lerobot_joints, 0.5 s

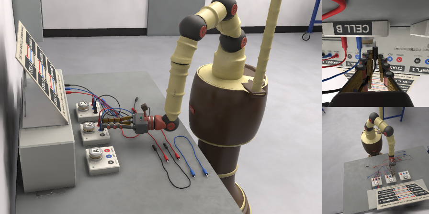R joints -32 38 56 79 -136 82 -7, 685 184 904, 98 -20 -5, 20 98 -4, 11. Torso joints 277. Base. Camera 927 1516 1736, -30 -83 -48, -95 30 8
{"j1.pos": -32.0, "j2.pos": 38.0, "j3.pos": 56.0, "j4.pos": 79.3, "j5.pos": -135.9, "j6.pos": 82.4, "j7.pos": -6.7, "grip.pos": 9, "t1.pos": 277.2, "forward.pos": 0.0, "left.pos": 0.0, "turn_left.pos": 0.0}

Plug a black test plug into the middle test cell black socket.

{"j1.pos": -32.2, "j2.pos": 40.1, "j3.pos": 56.1, "j4.pos": 77.7, "j5.pos": -135.8, "j6.pos": 83.4, "j7.pos": -6.8, "grip.pos": 0, "t1.pos": 277.2, "forward.pos": 0.0, "left.pos": -0.2, "turn_left.pos": 0.0}
